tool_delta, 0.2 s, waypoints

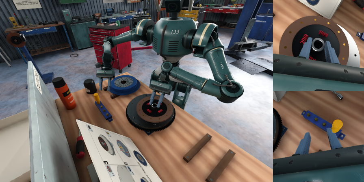R -233 470 657, -10 75 -66, -99 0 15, 44. L 74 467 492, -38 69 -61, -84 1 54, 34. Base. Camera 593, -3 60 80, 100 5 0

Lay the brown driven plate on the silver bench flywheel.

R488542498498504504500 L491524499499500500466 B500500500
